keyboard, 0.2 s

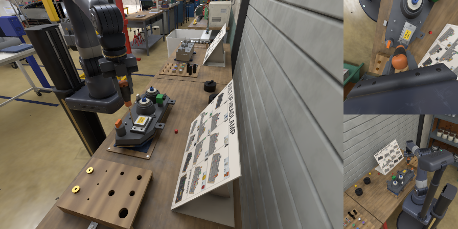R -176 290 500, 0 100 0, 91 0 42, 32. Base. Camera 1417, -2 63 78, 100 3 0

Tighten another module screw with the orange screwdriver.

> f1 x32
